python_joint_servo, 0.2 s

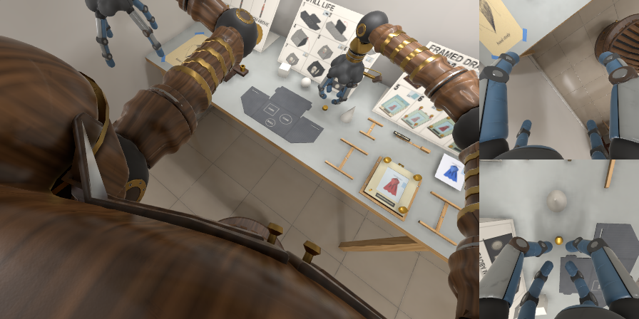R joints 16 79 -89 63 79 -86 -77, 829 -47 93, 0 0 -100, -57 82 0, 44, tips 0 -32 179, 32 0 179, 0 32 179, -32 0 179. L joints -2 80 67 106 -86 -115 -11, 501 641 316, 0 0 -100, 0 -100 0, 195, tips 0 110 179, 110 0 179, 0 -110 179, -110 0 179. Torso joints 319. Base. Camera 93 30 742, 38 20 -90, 45 -89 0
right.servo_j([0.282, 1.382, -1.549, 1.106, 1.387, -1.501, -1.344])
right.gripper.move(0.044)
right.move_thumb(0.000, -0.032, 0.179)
right.move_index(0.032, 0.000, 0.179)
right.move_middle(0.000, 0.032, 0.179)
right.move_ring(-0.032, 0.000, 0.179)
left.servo_j([-0.039, 1.392, 1.173, 1.850, -1.494, -2.001, -0.188])
left.gripper.move(0.195)
left.move_thumb(0.000, 0.110, 0.179)
left.move_index(0.110, 0.000, 0.179)
left.move_middle(0.000, -0.110, 0.179)
left.move_ring(-0.110, 0.000, 0.179)
torso.move(0.319)
base.move(0.000, 0.000, 0.000)

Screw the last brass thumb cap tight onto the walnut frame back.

right.servo_j([0.286, 1.364, -1.554, 1.102, 1.373, -1.488, -1.350])
